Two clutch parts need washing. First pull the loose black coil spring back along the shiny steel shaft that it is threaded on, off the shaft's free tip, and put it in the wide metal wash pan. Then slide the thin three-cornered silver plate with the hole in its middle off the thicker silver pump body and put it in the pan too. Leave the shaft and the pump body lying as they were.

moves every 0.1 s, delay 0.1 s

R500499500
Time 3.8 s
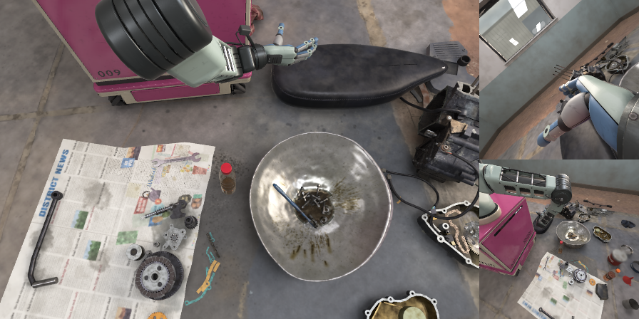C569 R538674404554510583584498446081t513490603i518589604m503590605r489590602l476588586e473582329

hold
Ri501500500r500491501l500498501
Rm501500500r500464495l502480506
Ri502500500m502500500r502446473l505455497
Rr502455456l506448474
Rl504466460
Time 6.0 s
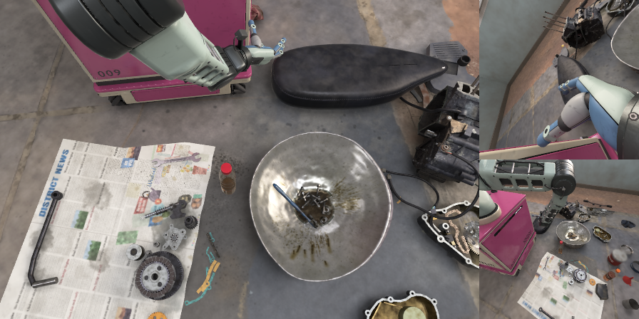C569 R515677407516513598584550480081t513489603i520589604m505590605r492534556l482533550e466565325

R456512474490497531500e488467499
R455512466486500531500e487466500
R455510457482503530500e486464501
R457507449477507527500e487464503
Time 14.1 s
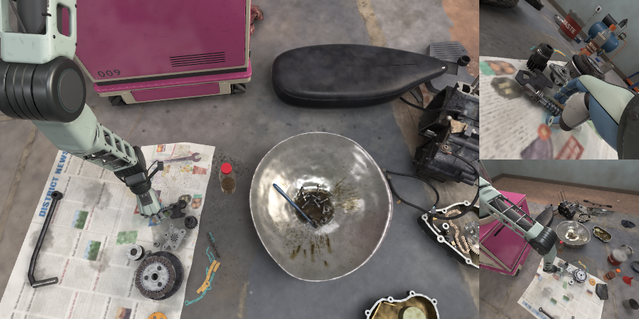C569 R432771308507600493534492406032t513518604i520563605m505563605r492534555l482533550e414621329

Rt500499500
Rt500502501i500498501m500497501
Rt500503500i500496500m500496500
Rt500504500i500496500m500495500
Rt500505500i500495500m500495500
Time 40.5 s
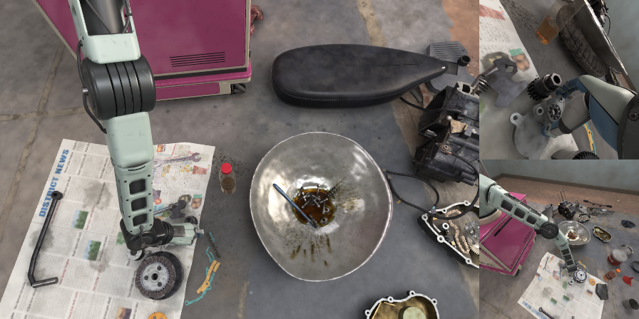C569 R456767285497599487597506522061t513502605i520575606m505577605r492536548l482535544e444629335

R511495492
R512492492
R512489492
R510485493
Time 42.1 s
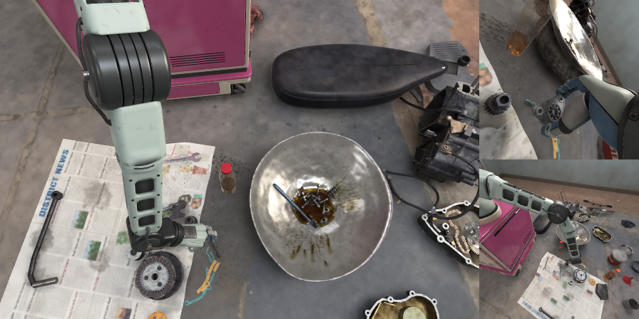C569 R468744281501598481598504522061t513502605i520575606m505577605r492536547l482535543e457605327

R518461513486499492500
R520463514484499491500
R522465516484499490500e505469497
R525466518486498490500
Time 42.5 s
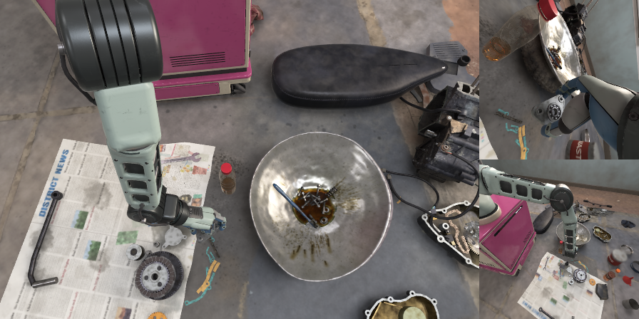C569 R477728287512591460597497523061t513502605i520575606m505577605r492536547l482535543e459585323

R529466520488498490500
R534469522493499491500
R538473523499499493500t499515500m501492500
R541478524502498495500
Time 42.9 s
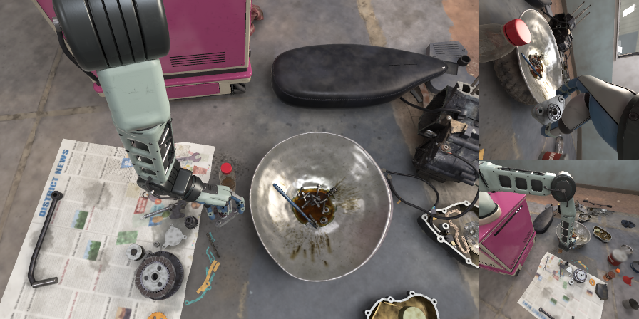C569 R491714295525582449596487526061t513502605i520575606m505577605r492536547l482535543e463574324

R542483525503498495500
R544490526503499494500
R543497526503499494500e520504509
R545505527504499495500
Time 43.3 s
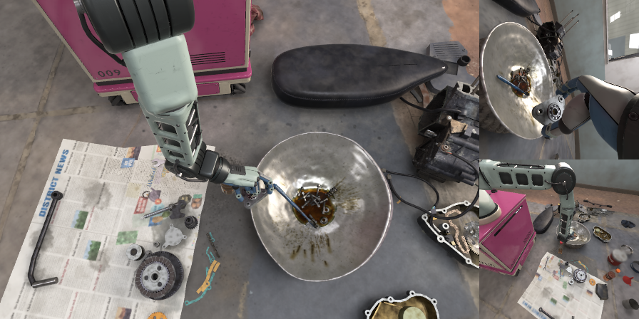C569 R510708306533582453594478527062t512502605i520575606m505577606r492536547l482535543e471568327

R543512526504499496500
R541519525505499496500
R538524522506499498500
R533527519510499504500
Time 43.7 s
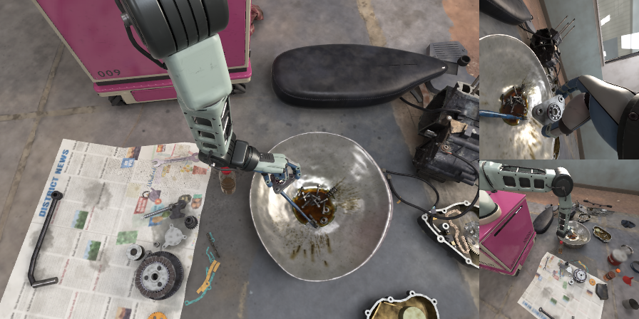C569 R529715318538583459592471526062t512502605i520575606m505577606r492536547l482535543e479575331

R528526514514500508500
R522524510515500510500
R518522509515499511500t501515500m501491499
R515522507514499512500
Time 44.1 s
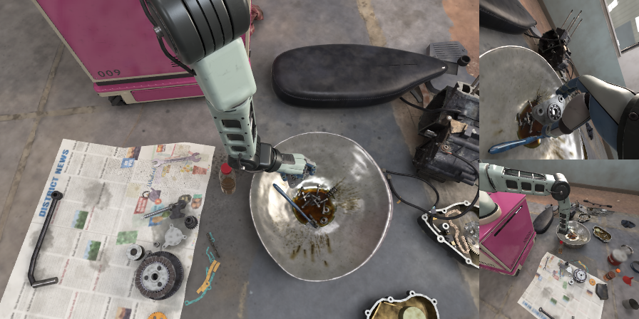C569 R541727324527594478595478522062t512502605i520575606m505577606r492536547l482535543e486584336

R514522506514499512500
R513522505514499512500
R511523504513499512500
R510525505511499511500
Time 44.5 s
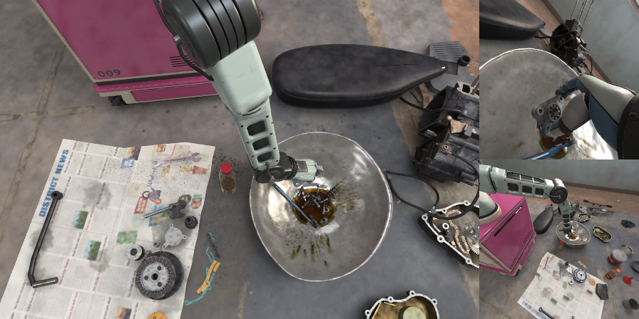C569 R546738327509600499598491519061t512502605i520575606m506577605r492536547l482535543e490592340

R509526504510499510500
R508525504508500507500
R506523503505500505500t502515500i498494500m500492499
R504518502503500503500
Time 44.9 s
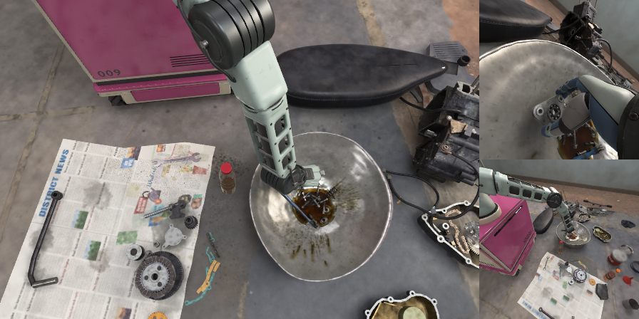C569 R549750329496599512598501520061t512502605i520575606m506577605r492536547l482535543e496607351

R503512503
R501505501
R501501500500500500500
hold
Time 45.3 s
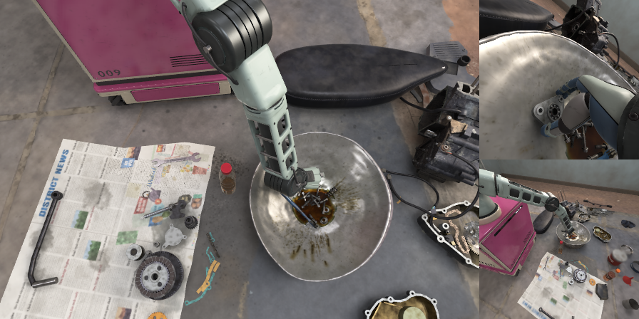C569 R550755330494599514598503520062t513502605i519575606m505577605r492536547l482535543e496617356

hold
Rt500512500i499496500m501494499
R500498501t500504500i500499500m500498500
Rt500499500i500501500m500501500
R500498500t500498500i500502500m500502500
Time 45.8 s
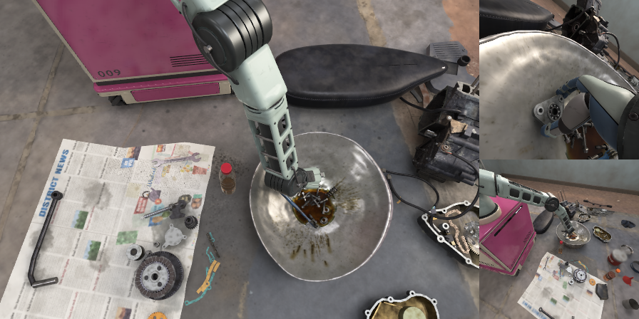C569 R550755330494599514598503520063t513501604i520576605m505578605r492536547l482535543e496617356

Rt500497500i500503500m500503500
Rt500496500i500504500m500504500
Rt500490499i500509500m500510500r500500502l500499503
Rr500498505
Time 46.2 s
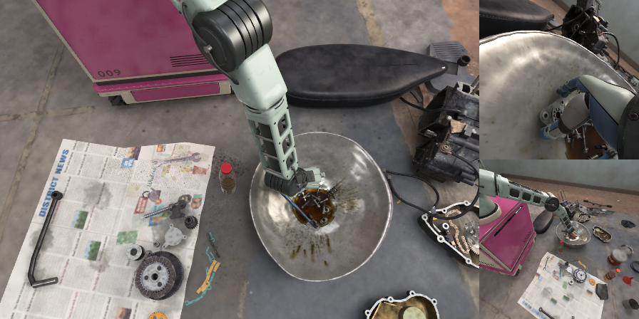C569 R550755330494599514598503520071t513497604i520580605m505582605r492536548l482535543e496617356

Rr500499503l501498504
Ri500503499r500497504l500499502
Ri500503499r500498503
Rl500500501
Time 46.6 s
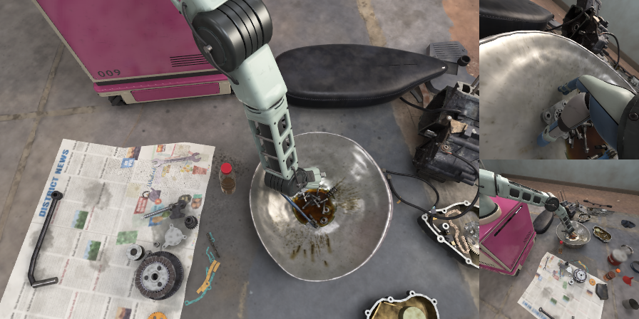C569 R550755330494599514598503520081t513490603i520587605m505589605r492534552l482533547e496617356

Rr500501502l501499503
R500498500r500501502
R500496500l500500501
R499488501l500500501
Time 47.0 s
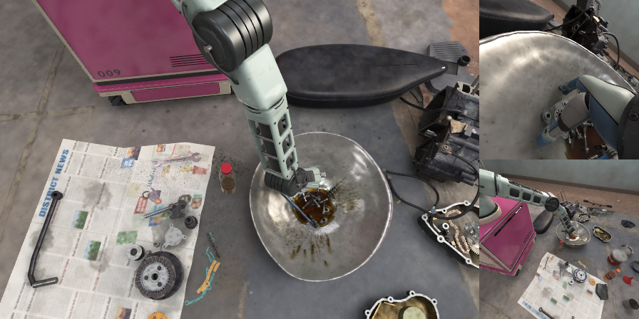C569 R550755330494599514598503520081t513489603i520589604m505589605r492534555l482532550e496616356

R499480501
R497470502
R494462505
R491456507
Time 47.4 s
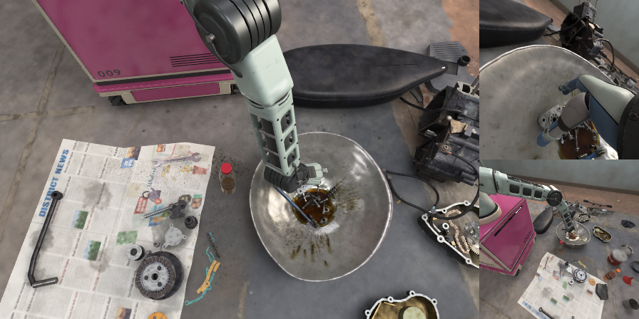C569 R549745330494599514598503520081t513490603i520589604m505589605r492534556l482532550e499605352

R488452510
R486454511
R486459512
R487467510
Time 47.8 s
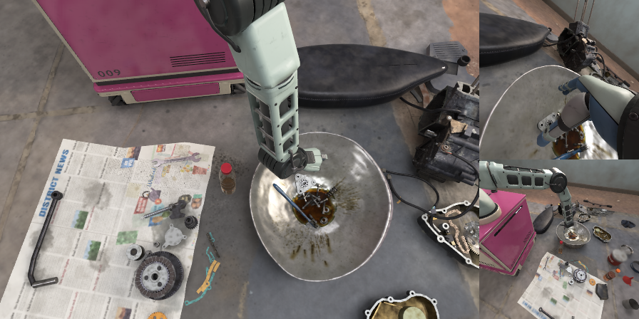C569 R544725335494599513598503520081t513490603i520589604m505589605r492534556l482532551e500581346

R490477509
R494487505500500500500
hold
hold
